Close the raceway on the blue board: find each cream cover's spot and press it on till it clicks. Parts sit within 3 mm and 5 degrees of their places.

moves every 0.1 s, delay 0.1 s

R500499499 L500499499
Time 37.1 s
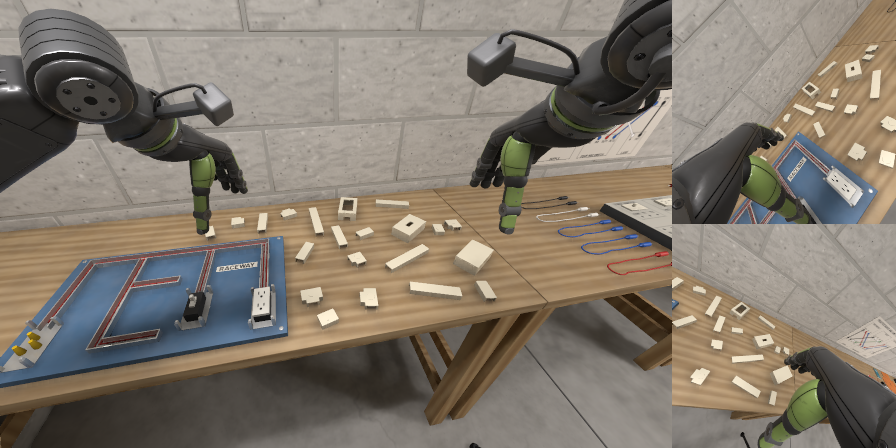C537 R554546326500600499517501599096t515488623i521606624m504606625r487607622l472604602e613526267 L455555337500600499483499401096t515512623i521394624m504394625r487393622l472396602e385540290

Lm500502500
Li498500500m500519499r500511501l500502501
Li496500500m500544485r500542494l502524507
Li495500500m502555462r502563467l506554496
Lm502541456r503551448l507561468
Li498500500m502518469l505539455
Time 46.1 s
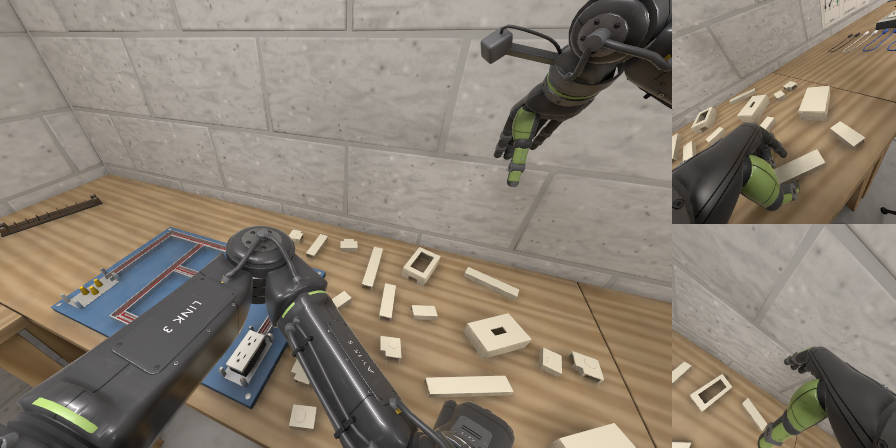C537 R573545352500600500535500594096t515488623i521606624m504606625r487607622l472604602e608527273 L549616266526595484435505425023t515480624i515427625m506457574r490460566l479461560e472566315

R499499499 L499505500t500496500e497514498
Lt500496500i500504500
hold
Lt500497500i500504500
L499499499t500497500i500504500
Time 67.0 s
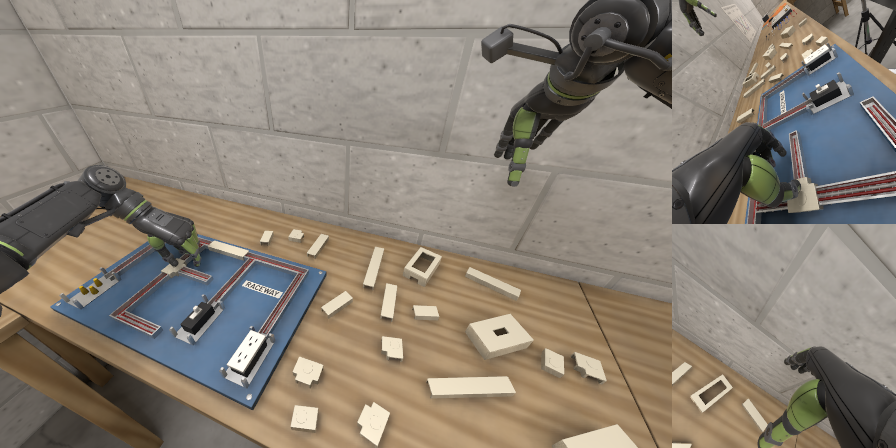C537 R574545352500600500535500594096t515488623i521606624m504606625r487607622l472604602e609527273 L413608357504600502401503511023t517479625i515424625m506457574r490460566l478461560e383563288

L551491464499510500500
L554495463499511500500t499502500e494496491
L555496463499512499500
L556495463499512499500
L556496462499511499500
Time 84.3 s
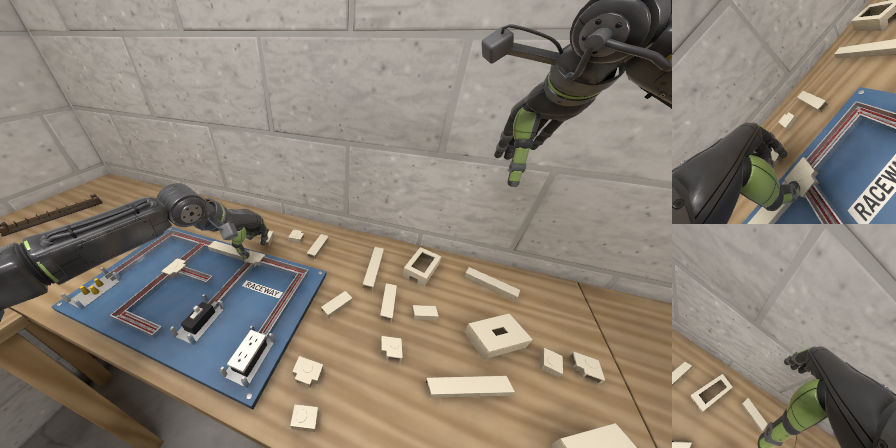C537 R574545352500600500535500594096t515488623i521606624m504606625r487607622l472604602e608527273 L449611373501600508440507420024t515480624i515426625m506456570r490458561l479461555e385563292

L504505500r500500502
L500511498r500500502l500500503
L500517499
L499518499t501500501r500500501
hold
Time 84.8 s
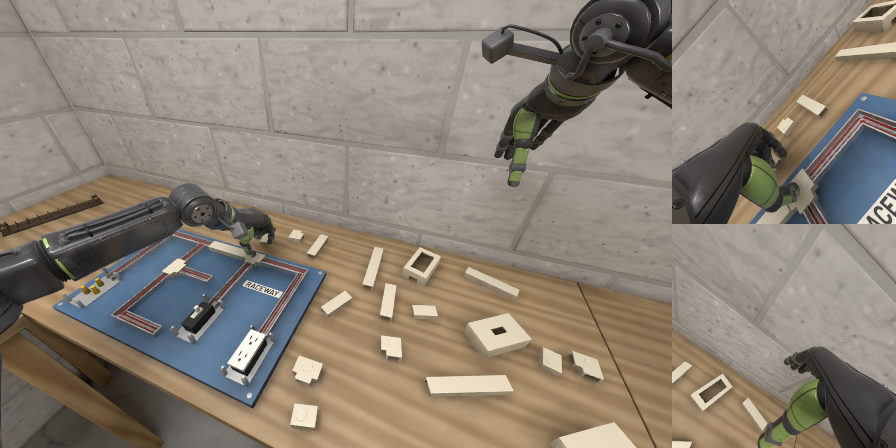C536 R574545352500600500535500594096t515488623i521606624m504606625r487607622l472604602e608528274 L452612376501600509441508420026t514482624i515426625m506457574r490460565l478461559e387564295

hold
Lt503499501l501500500
L498516499
L498509499
L499500499500501499500t503500501i500499500m500500501
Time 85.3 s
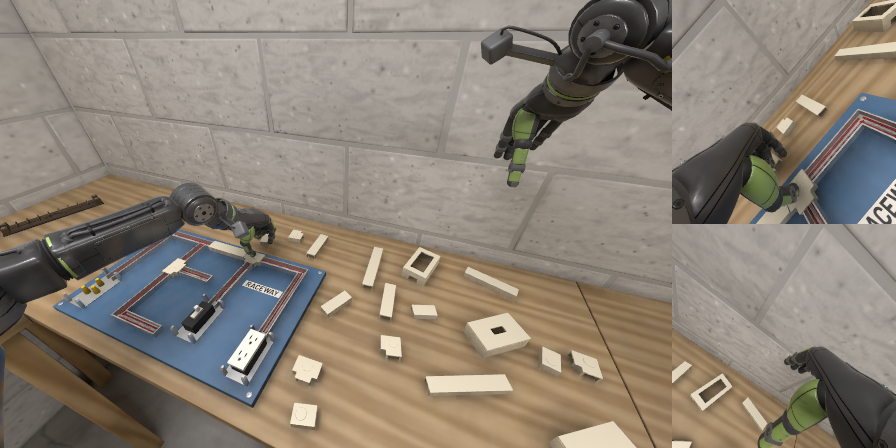C536 R574545353500600500535500594096t515488623i521606624m504606625r487607622l472604602e608528274 L452612376500600508441506420025t513481624i515426625m506457574r490460565l479461559e387564296

L505493496501503499500t502494500i500506500m500499500
L514487492501507499500t502485497i501515497m500500497r500499498l500500498
L530486484501514499500t502476494i503524494r500500497
L545490477500520499500t499504501i499495501m500500501r500500501l500500501e511496512
L554495474499524499500
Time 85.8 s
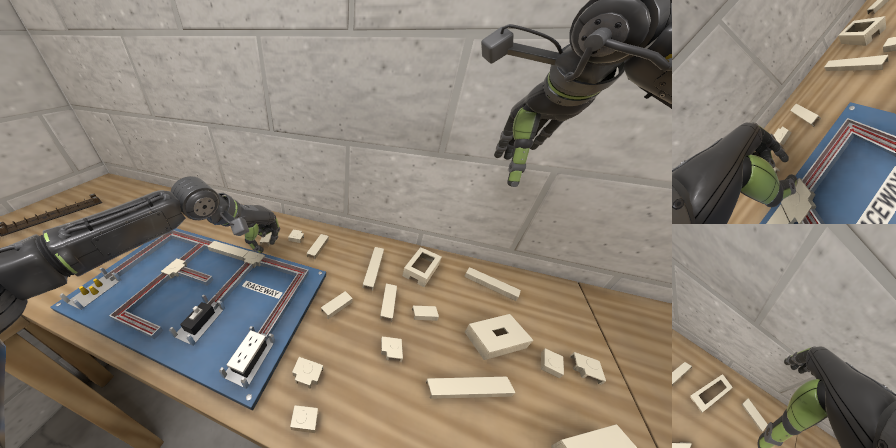C537 R574545352500600500535500594096t515488623i521606624m504606625r487607622l472604602e609527273 L459608371502600507432507427004t516467622i517440622m506457571r490460564l479461558e389563295

L557497474499526500500r500500502
L558500474499526500500
L558499473499526500500
L557499472499526500500
L557499472499526500500e540504523
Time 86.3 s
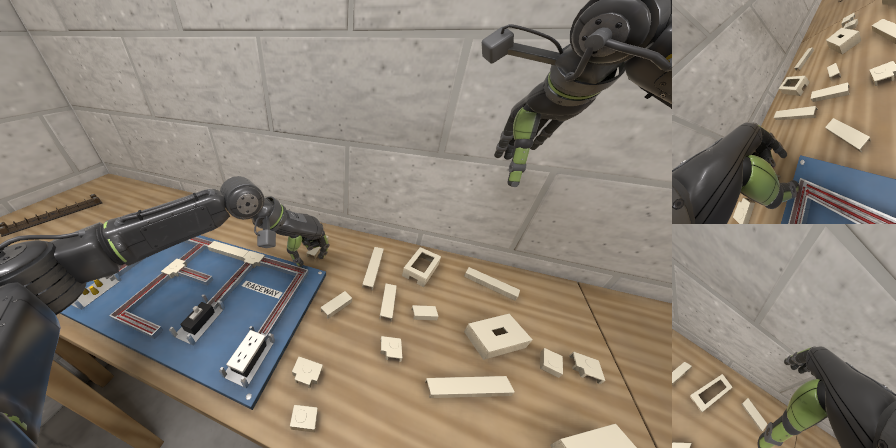C537 R574545352500600500535500594096t515488623i521606624m504606625r487607622l472604602e608527273 L489607357505600504406506466022t515479625i515427626m506456574r490460566l479461560e401565306

L558499473498526500500e546502523
L557499474499526500500
L555502474499525501500
L549504476499522501500
L535509483499516500500
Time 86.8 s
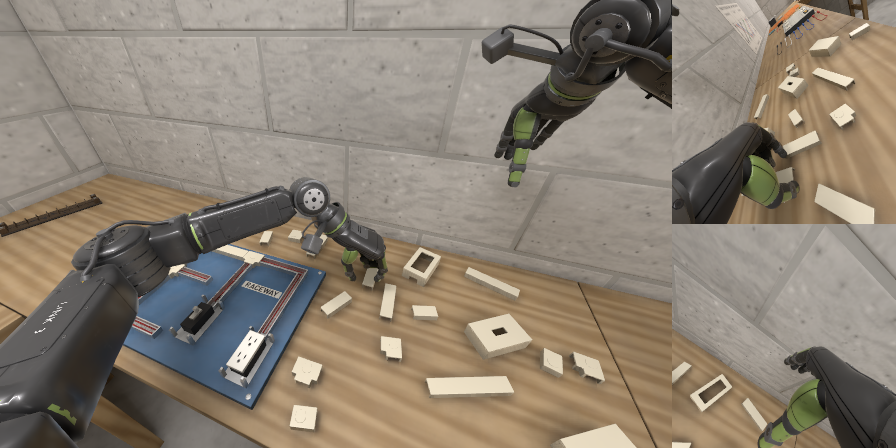C537 R574545352500600500535500594096t515488623i521606624m504606625r487607622l472604602e608527273 L522608341504600498402505518023t515479625i515427626m506456574r490460566l479461560e431568318

L518513491500509500500
L506510496
L500503498
hold
hold
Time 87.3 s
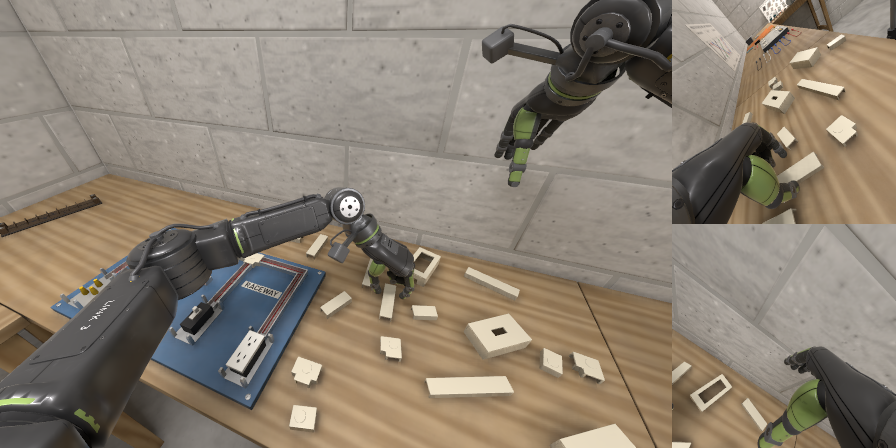C537 R574545352500600500535500594096t515488623i521606624m504606625r487607622l472604602e608527273 L529612337504600498405505530023t515479625i515427626m506456574r490460566l479461560e437570318

hold
hold
L498499500
L497499500
hold
hold
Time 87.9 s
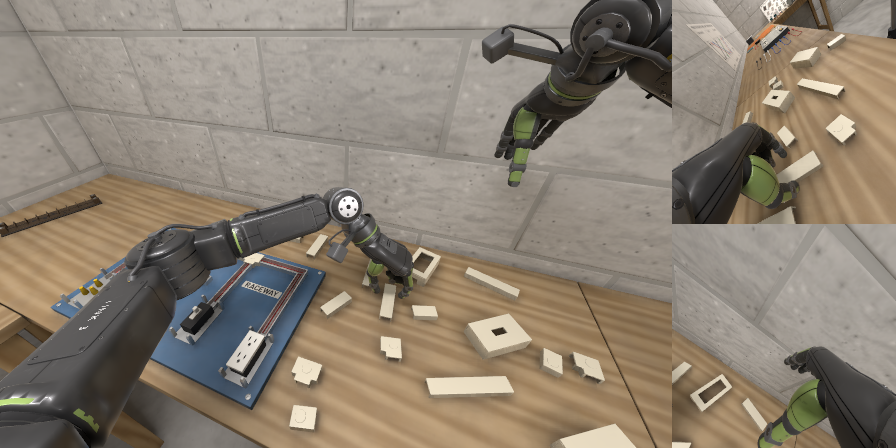C537 R574545352500600500535500594096t515488623i521606624m504606625r487607622l472604602e608527273 L529612338504600498405505529023t515479625i515427626m506456574r490460566l479461560e436570318

hold
L500504498500500499500
L501509498500500498500
L500512498e500506499
L499512499t500492500i500506500e500504499
L499509500
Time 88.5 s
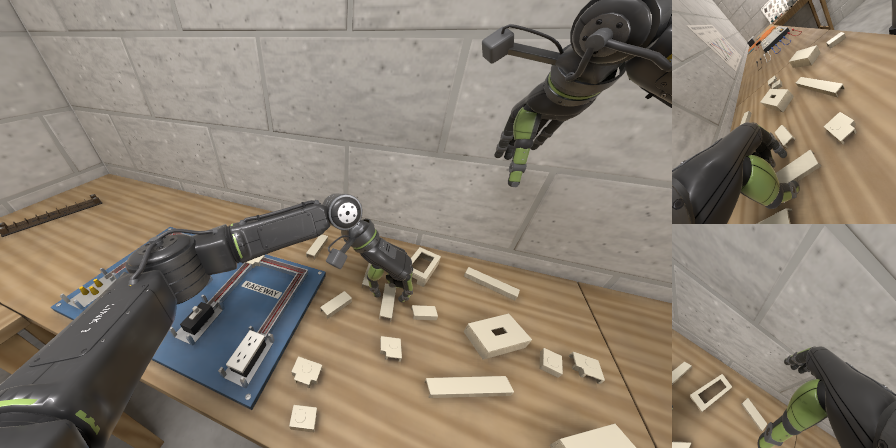C537 R574545352500600500535500594096t515488623i521606624m504606625r487607622l472604602e608527273 L529615337506600497405506529023t515479625i515427626m506456574r490460566l479461560e436572318

L499506499t500492500i500506500
Lt500494500i500507500
Lt500495500i500507500
Lt501496498i501505498
Lt501491497i501509497m500500498r500499498l500500498
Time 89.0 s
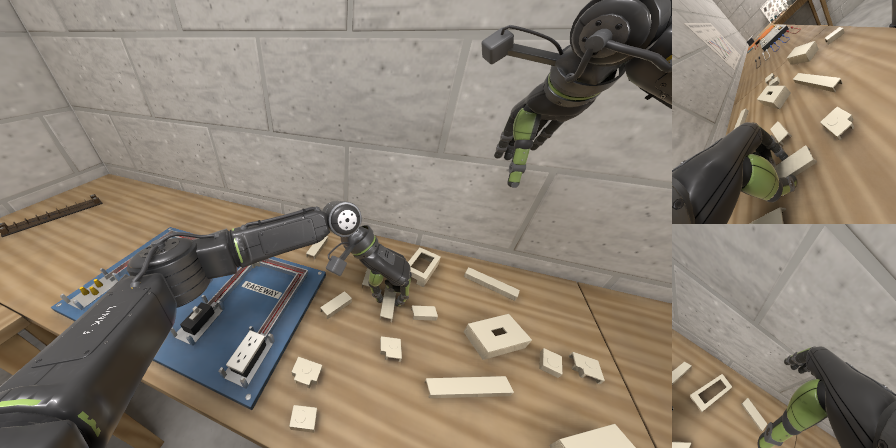C537 R574545352500600500535500594096t515488623i521606624m504606625r487607622l472604602e608527273 L529619337506600498405506529011t514471625i515433626m506456574r490460566l479461560e436573318

Lt502487496i502513496m500500497r500500497l501500497
Li502512497m500500497r500500497
Lm500500497r500500497l501499497
Lt501487496m500500497r500500497
L500497499m500500497r500500497l500500498
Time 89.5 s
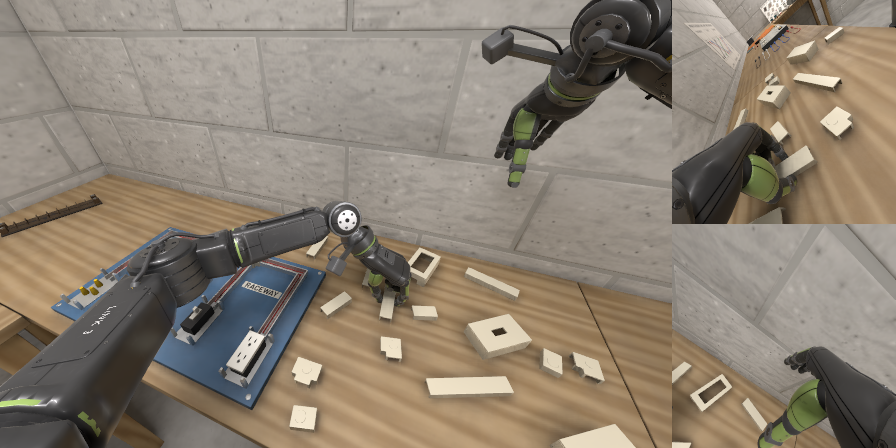C537 R574545352500600500535500594096t515488623i521606624m504606625r487607622l472604602e608528273 L529619337506600498405506529010t515471625i516435625m506456571r490460562l479460556e436573318

L500489499m500500497r500500497l500500498
L497479500500498499500
L487469504500492499500m500500497r500499497l500499498
L474464509500484500500
L460473513500475500500m500500497l500499498e455480492
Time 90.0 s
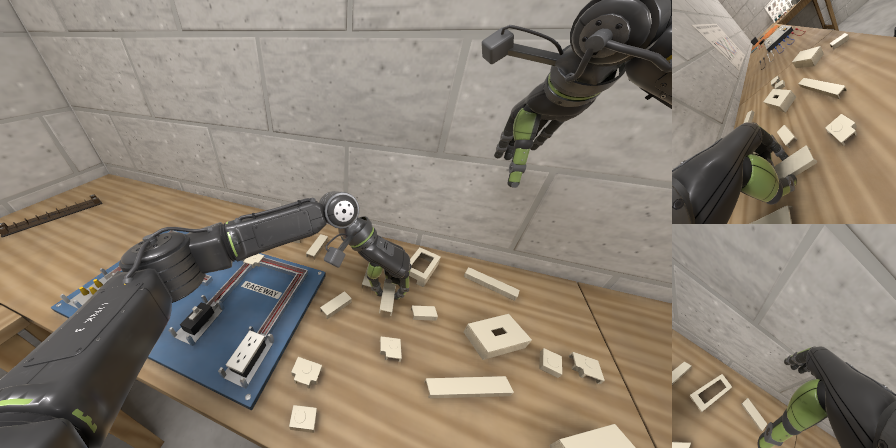C537 R574545352500600500535500594096t515488623i521606624m504606625r487607622l472604602e608527273 L527611338506600498403507524010t515470624i516434626m507456566r490460558l479460553e432570318

L449486517500467499500m500499498r499499499
L443494519500464499500
L443497519499464500500
L444499520499463500500r500498499
L445500520500463500500
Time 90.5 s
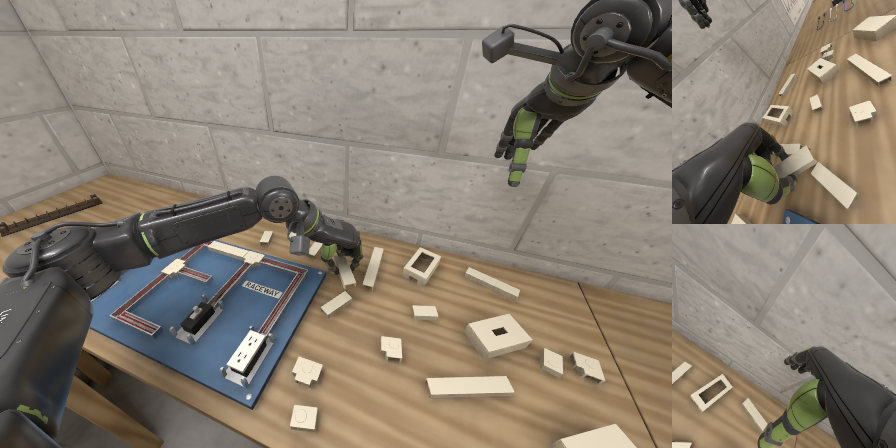C537 R574545352500600500535500594096t515488623i521606624m504606625r487607622l472604602e608527273 L502603348507600502406507467011t515470624i516434626m507455563r490458557l478459551e406562310

L446499519500463500500
L446499519500464500500e474494479
L448502518500465500500
L454505516500469500500
L471512510500480500500
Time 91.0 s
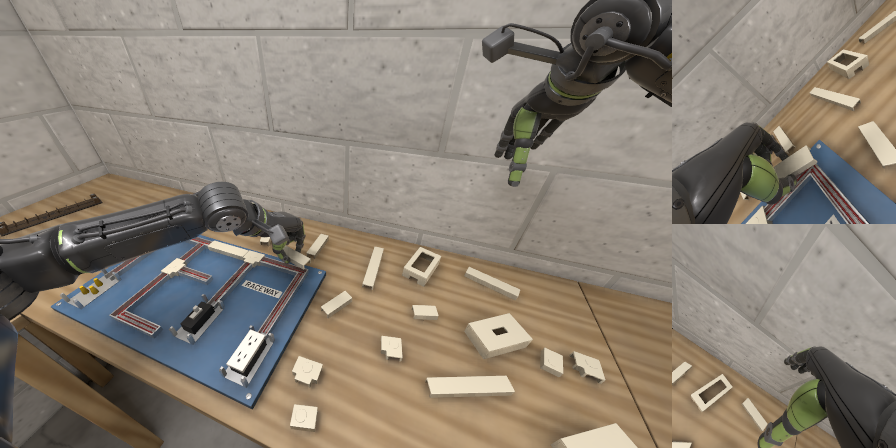C537 R574545352500600500535500594096t515488623i521606624m504606625r487607622l472604602e608527273 L472604360505600506447507416011t515470624i516434626m507455563r490457556l478459551e390560298

L487515504500491500500
L497511500
L500503500
hold
hold
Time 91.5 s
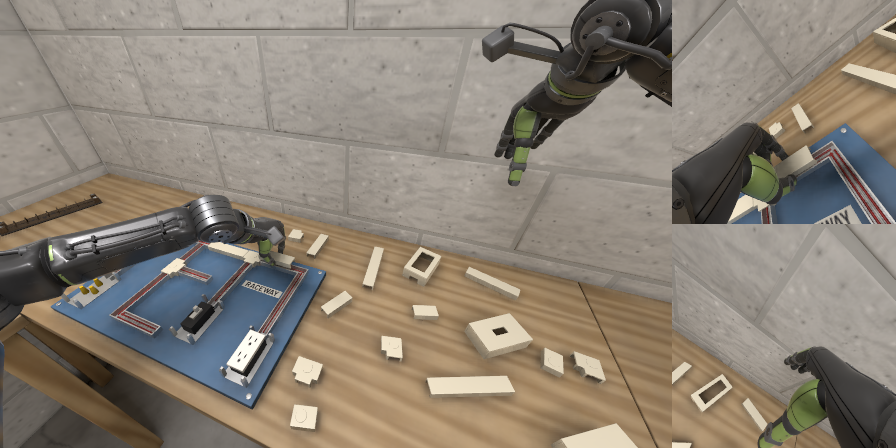C537 R574545352500600500535500594096t515488623i521606624m504606625r487607622l472604602e608527273 L464609363504600506464507407011t515470624i516434626m507455563r490457556l478459551e388562295

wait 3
L501499498500499500500
hold
L501499499
hold
hold
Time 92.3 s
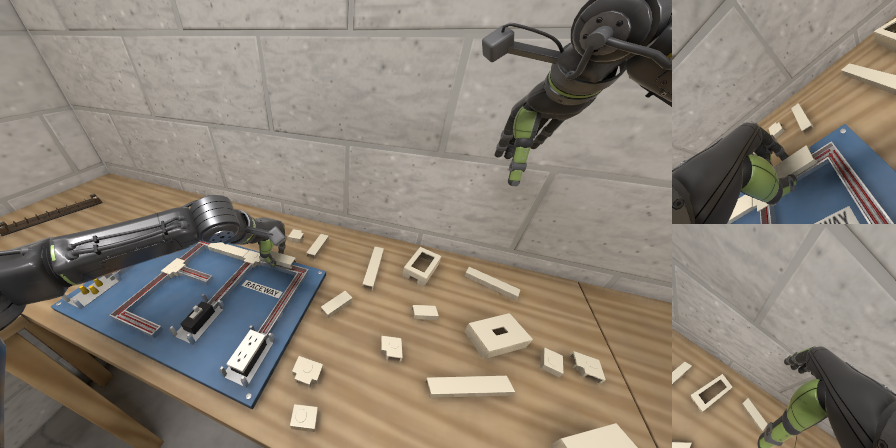C537 R574545352500600500535500594096t515488623i521606624m504606625r487607622l472604602e608527273 L464609363504600506464507407011t515470624i516434626m507455563r490457556l478459551e388562296

L501499498501500501500
L501500498501499502500
L501502498501499502500
L500503499
L500503499
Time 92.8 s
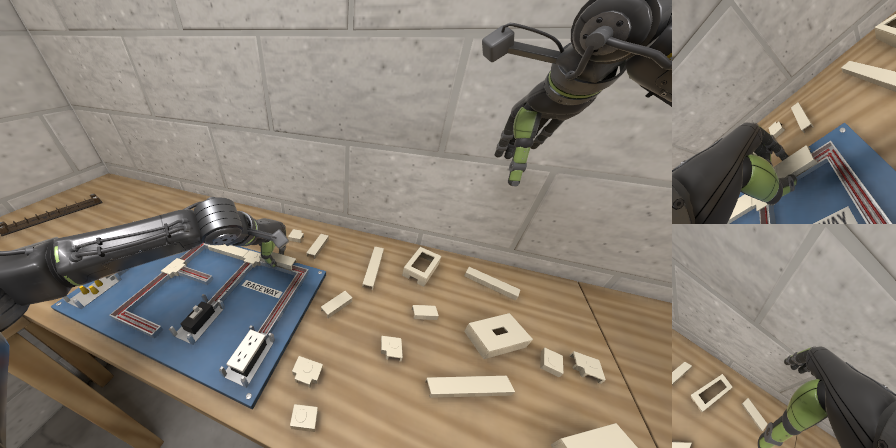C537 R574545352500600500535500594096t515488623i521606624m504606625r487607622l472604602e608527273 L465610363501600507465507407011t515470624i516434626m507455563r490457556l478459551e389562296

L500503499
L500504499
L500504499t502488497i501513496m500500499
L500502499
hold
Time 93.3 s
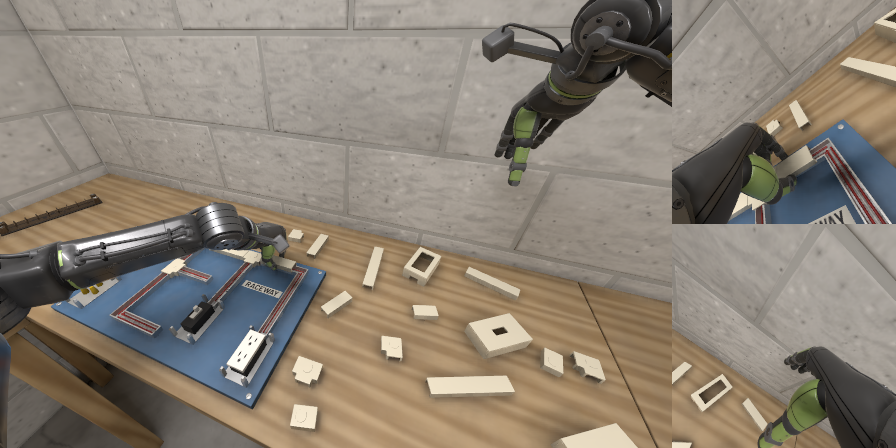C537 R574545352500600500535500594096t515488623i521606624m504606625r487607622l472604602e608527273 L465613363501600507465507407011t515471624i515435625m507455563r490457556l478459551e389563296

hold
L500503500498502499500t503483495i503515495m500500501
L499507500497503499500t504472490i505526490m500500502r500501501l500500501
L499511500498502499500t505463483i507534483m500500501
L501513499t504463483i504535483
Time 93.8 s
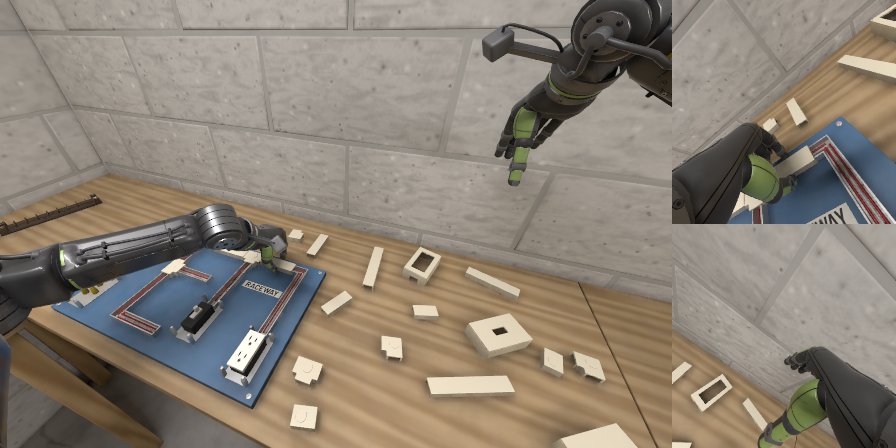C537 R574545352500600500535500594096t515488623i521606624m504606625r487607622l472604602e608527273 L464615363502600505463505407010t517471624i520436625m507455564r490457556l478459552e389564296

L502516499r500499499l500500499
L500518499m500500499
L500518499
L500518500
hold
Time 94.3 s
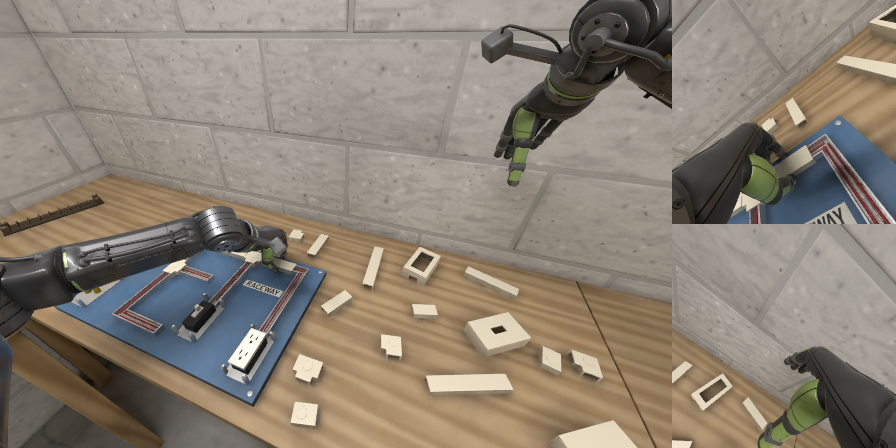C536 R574545353500600500535500594096t515488623i521606624m504606625r487607622l472604602e608528275 L464616364504600505463506407009t515470624i516436625m507455563r490457556l478459551e389565297

hold
L500510500
L500503500t503472489i504527489
L501500500t501490497i501510497
L501500499t500501500i500499500
L501499499t500502500i500496500e501497501
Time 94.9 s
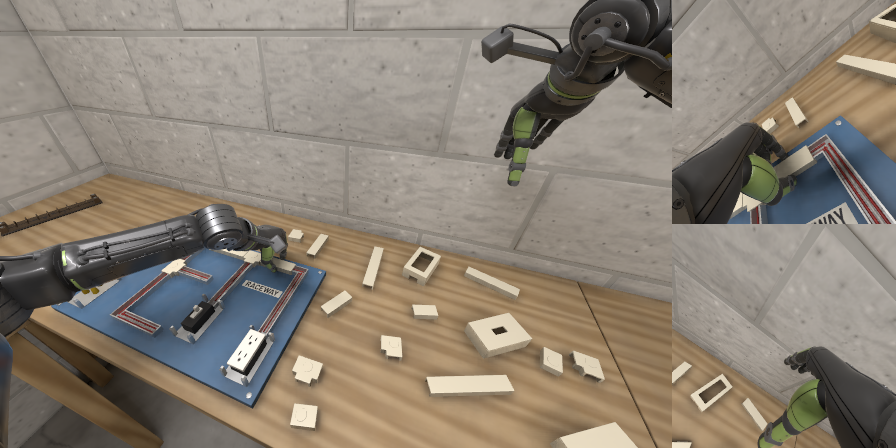C537 R574545353500600500535500594096t515488623i521606624m504606625r487607622l472604602e608527274 L464615363503600504463505407011t515471624i516436625m507455563r490457556l478459551e389564296

L500497498t500499500i500499500e501496501
L501489498500500500500t500501500i500498500e499494500
L505481495t501509499i500491500m500501503r500501502l500500501
L518478484500501500500t500511500i499490500m500501506r500503504l501503503
L532483472t500508500i499493500r500501505l501502505
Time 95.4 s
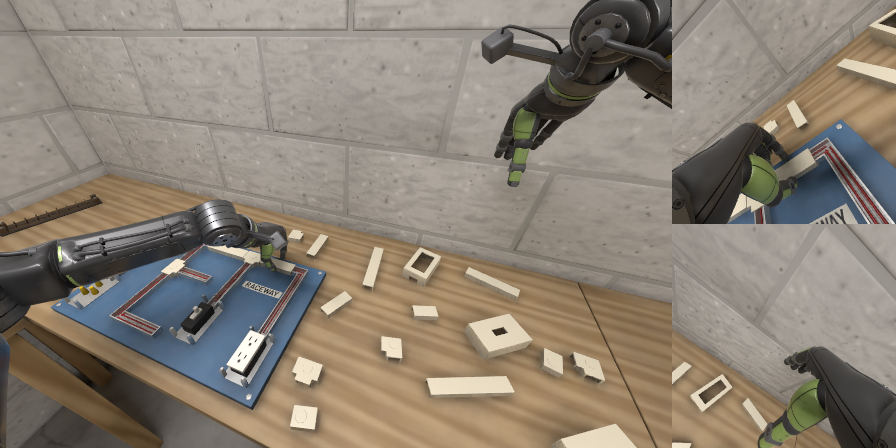C537 R574545352500600500535500594096t515488623i521606624m504606625r487607622l472604602e608527273 L466610362503600504463505407021t515478624i516429625m507456564r490458557l478459551e390562297

L543489465500501500500t500502500m500500506r500501503l501501503
L547494462501501500500m500500506r500500502l501500502
L547498461500502500500t500499500r500500502l500499503e528502522
L547500460r500500502e533501524
L547500460500501500500r500500502l500500504e540502525
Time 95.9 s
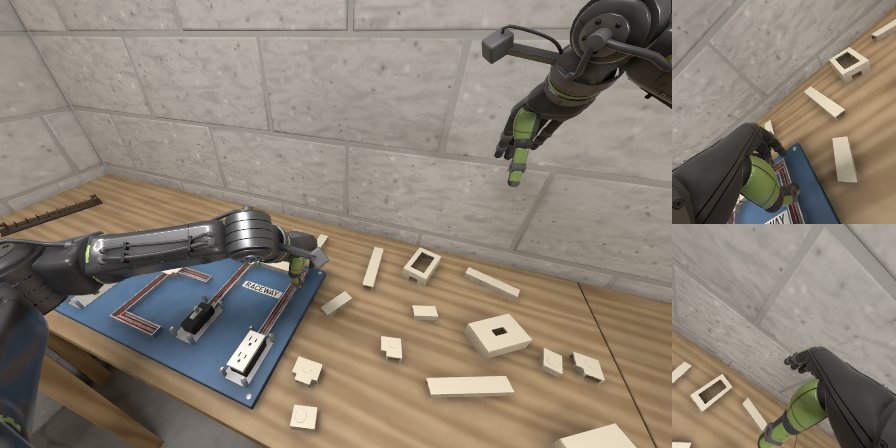C537 R574545352500600500535500594096t515488623i521606624m504606625r487607622l472604602e608528273 L489607342503600504460505408027t515482624i515424625m507456573r490459562l479460557e402563307

L547500460r500500502l500500502e546503525
L547499461500502500500r500500502e550502523
L547500461r500500502l501500500
L544502462500502500500
L539505466r500501501
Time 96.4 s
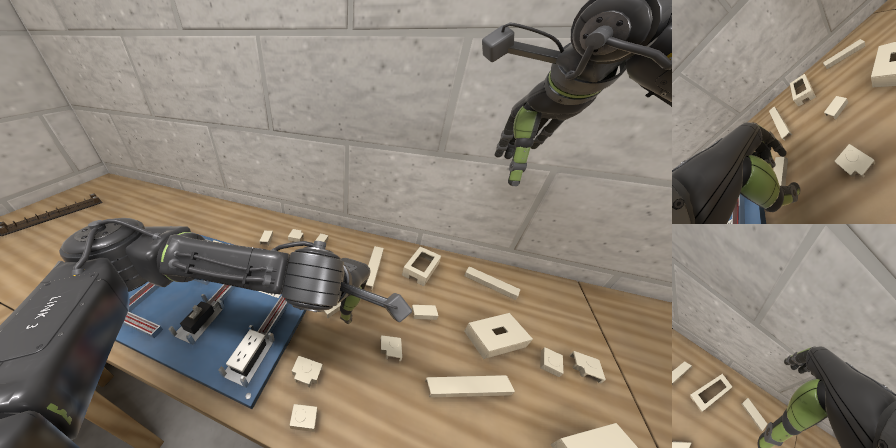C537 R574545352500600500535500594096t515488623i521606624m504606625r487607622l472604602e608527273 L514606321503600504458505409027t515482624i515424625m507456574r490459565l479460559e430564318

L527510476
L514513487
L504508495
hold
L499500499
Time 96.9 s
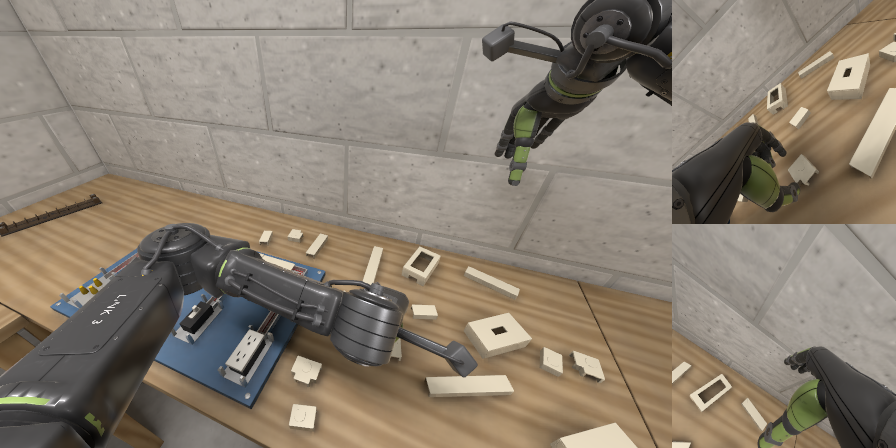C537 R574545352500600500535500594096t515488623i521606624m504606625r487607622l472604602e608527273 L524611312503600504457505410027t515482624i515424625m507456574r490460566l479461559e441567319

hold
hold
L499504500501501500500
L498509500
L498513500
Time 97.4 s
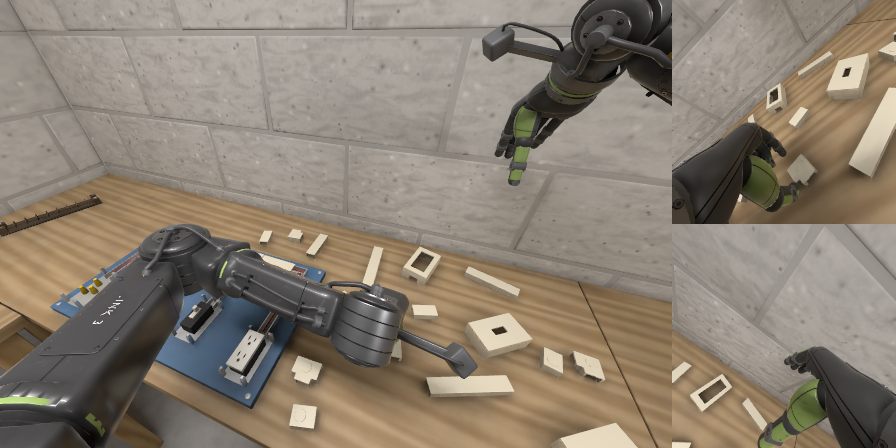C537 R574545352500600500535500594096t515488623i521606624m504606625r487607622l472604602e608527273 L524612312503600504457505410027t515482624i515424625m507456574r490460566l479461559e441568319

L498513500t500496500i500504500e497504499
L499509499500500500500
L499505499i500504500
Lt500497500i500504500
Li500504500
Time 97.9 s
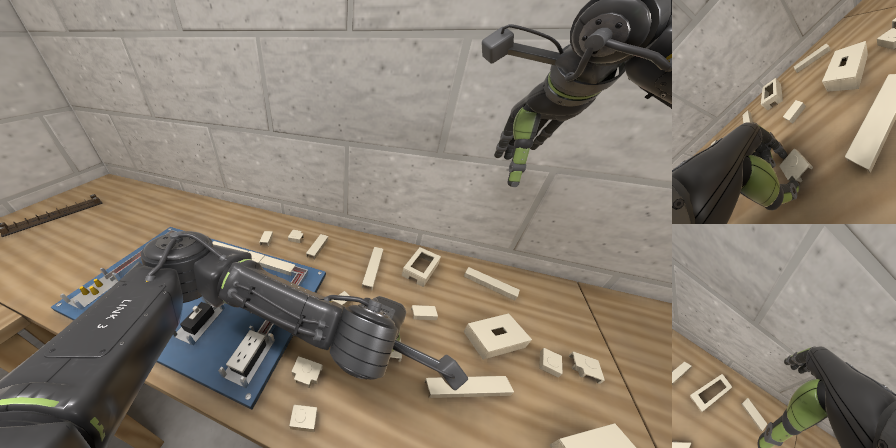C537 R574545352500600500535500594096t515488623i521606624m504606625r487607622l472604602e608527273 L524619313503600505456505410021t515478624i515428625m507456574r490460566l479461559e440571319

Lt500497500i500504500
Lt500497500i500504500
Lt500497500i500504500
Lt500499500i500502500
Lt500495499i501506499m500500499r500500499l500500499
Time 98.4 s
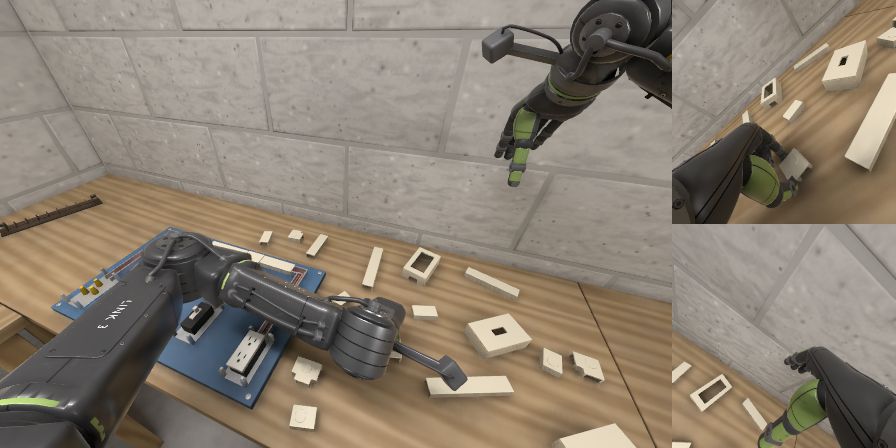C537 R574545352500600500535500594096t515488623i521606624m504606625r487607622l472604602e608527273 L524619313503600505456505410017t515476624i515432626m507456574r490460566l479461559e440571319

Lt501490498i502510497m500500497r500500497l500500497
Lt501489498i502511497
Lt501487497i501511497m500500497r500500497
Lm500500497r500500497l501500498
L498500500m500500497l501499498
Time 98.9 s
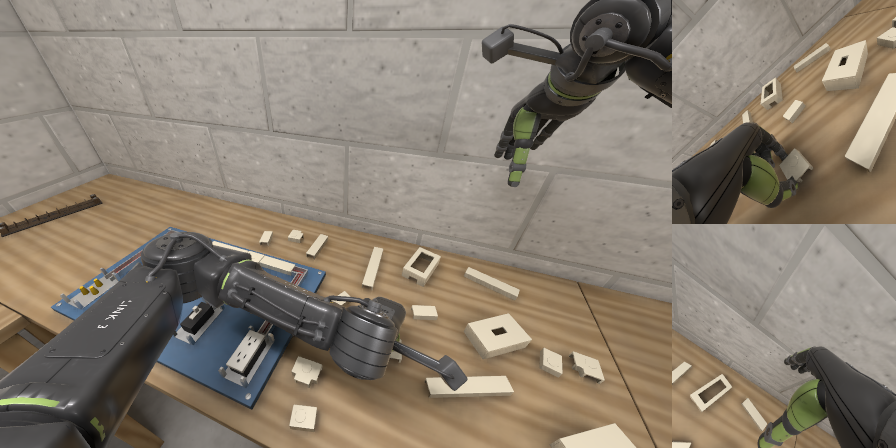C537 R574545352500600500535500594096t515488623i521606624m504606625r487607622l472604602e608527273 L524619313503600505456505410015t515475624i516434625m507456570r490460562l479460556e440571319

Lm500500497r500500497l500499498
L498499499m500500497r500500497l500500498
hold
Lm500500497r499499498l500500498
L499493499
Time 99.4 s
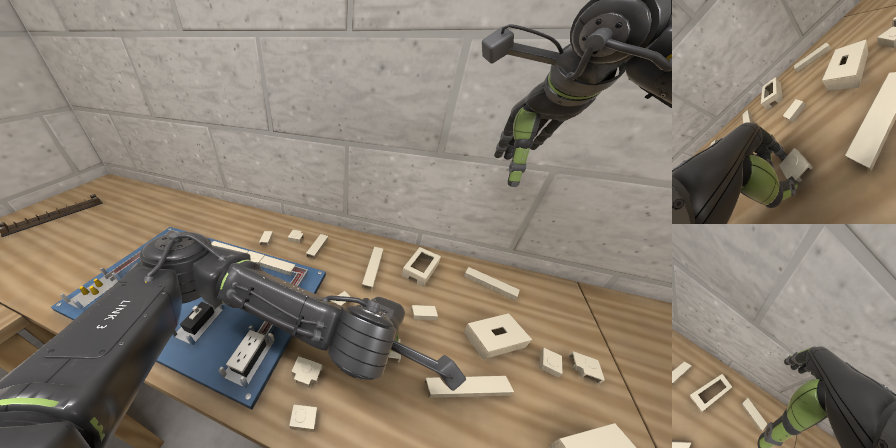C537 R574545352500600500535500594096t515488623i521606624m504606625r487607622l472604602e608527273 L523619313503600505456505410015t515475624i515434625m507456566r491460558l479460553e440571319

L499482499
L492472506500501500500m500499498r500499499l500499499
L480466517500502500500
L467469529500504500500
L457481537500505500500r500499499l500499499e439484487
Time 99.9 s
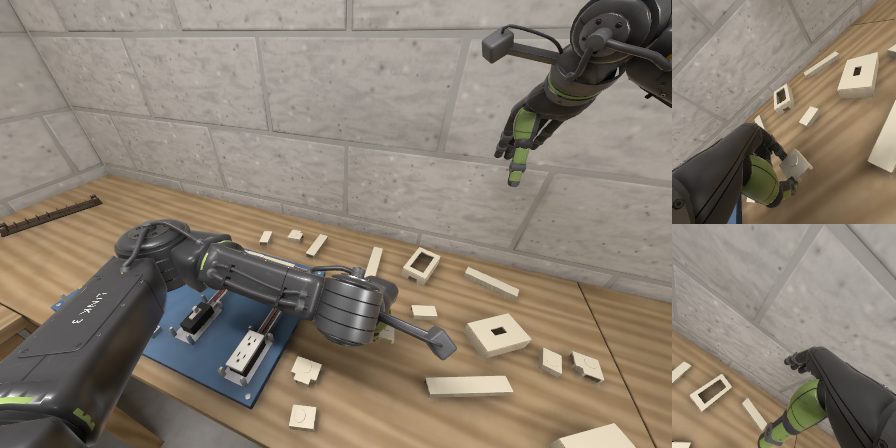C537 R574545352500600500535500594096t515488623i521606624m504606625r487607622l472604602e608527273 L518607318503600505454506411015t515475624i515434625m507455562r490459557l478459552e434565319

L452492542500506500500
L452497543500506500500
L453498544500506500500
L453499544500506500500
L454501543500506500500e468497477
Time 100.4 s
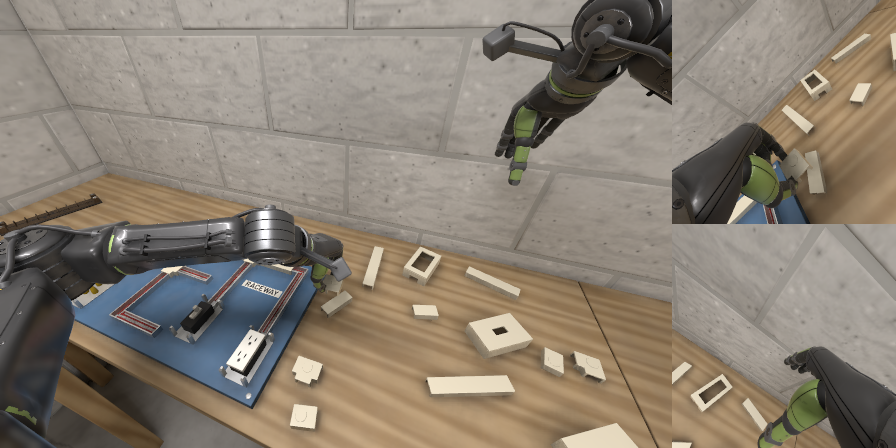C537 R574544352500600500535500594096t515488623i521606624m504606625r487607622l472604602e608527273 L494603341503600504445505417015t515475624i515434625m507455562r490458556l478458551e404561309

L456504540501505500500
L465508532501504500500
L479515518
L491514507
hold
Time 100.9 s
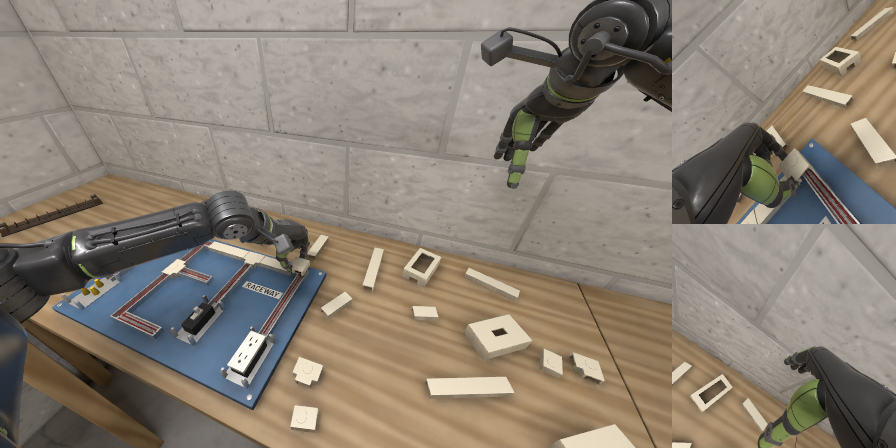C537 R574546352500600500535500594096t515488623i521606624m504606625r487607622l472604602e609528273 L477609358504600504439505421015t515475624i515434625m507455562r490458556l478458551e393562299

L500501499
L501499498500501500500
hold
hold
hold
hold
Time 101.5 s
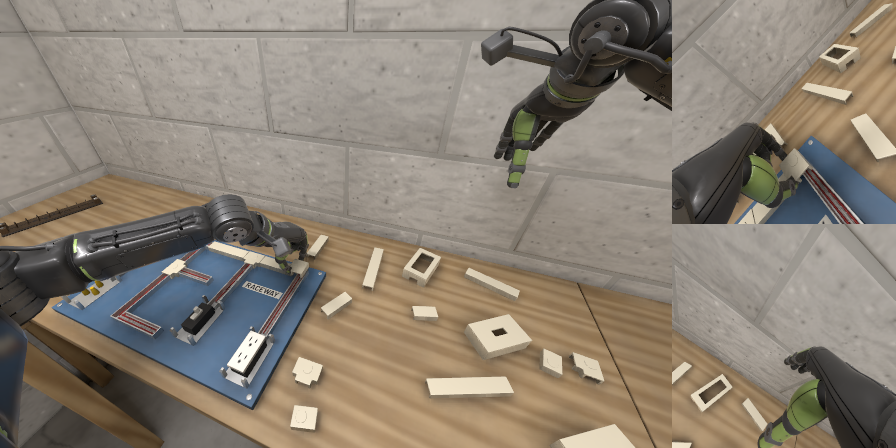C537 R574546352500600500535500594096t515488623i521606624m504606625r487607622l472604602e608528273 L476610358504600504439505421015t515475624i515434625m507455562r490458556l478458551e392563299

hold
L501498499
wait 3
L501499499498500501500
L502499499497499502500
L503500500496499502500
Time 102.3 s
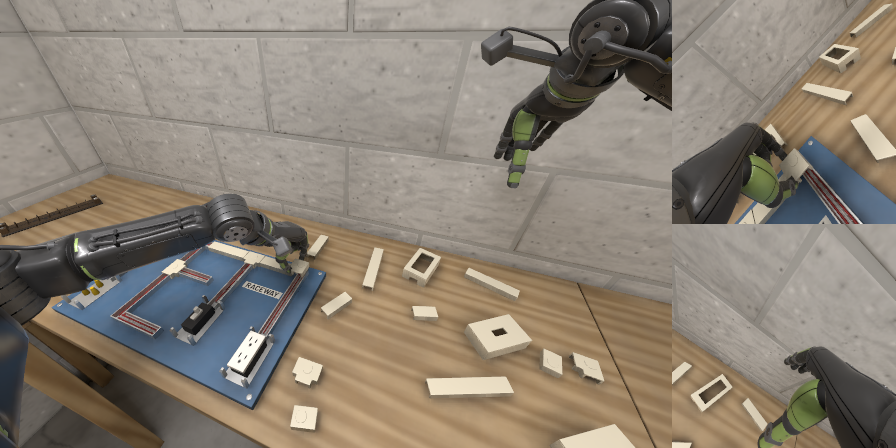C537 R574546352500600500535500594096t515488623i521606624m504606625r487607622l472604602e609528273 L476610358503600503439504421015t515475624i515434625m507455562r490458556l478458551e393563300

L502500500496499502500
L501501499
L500503499499500500500
L500504499
L500504499
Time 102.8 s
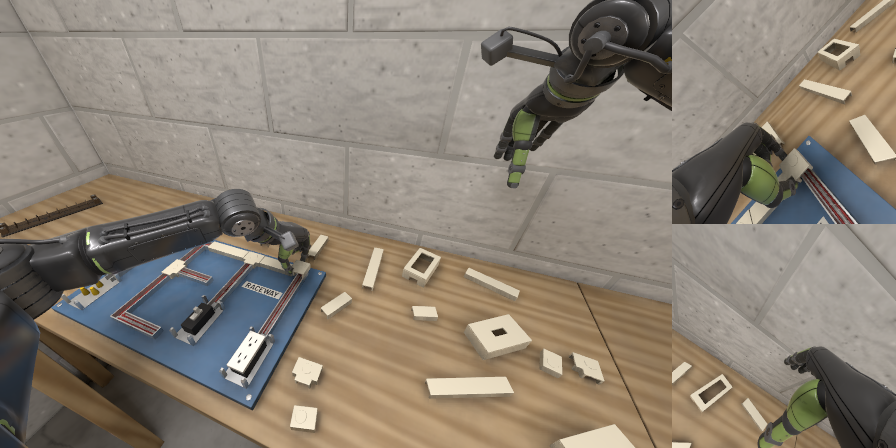C537 R574546352500600500535500594096t515488623i521606624m504606625r487607622l472604602e608528273 L477611358501600498440498420015t515475624i515434625m507455562r490458556l478458551e395563302

L500504499
L500504499
L500502499
hold
hold
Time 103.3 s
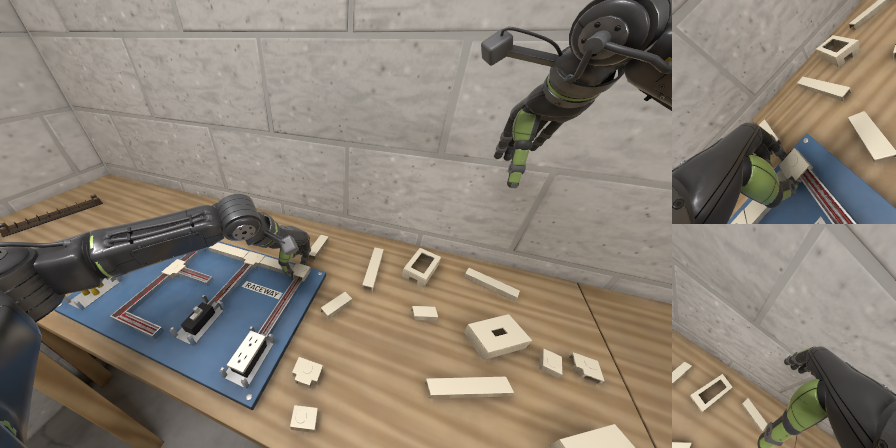C537 R574546352500600500535500594096t515488623i521606624m504606625r487607622l472604602e608528273 L477614358501600497440498420015t515475624i515434625m507455562r490458556l478458551e395564302

L500501498502500499500t503485497i502513497m500500501r500499500
L500503498503501499500t502486497
L500503498t501495499i501505499m500500501r499500500
L500501499t500502500i500499500m500500499r500501500
Lt500504500i500497500m500500499
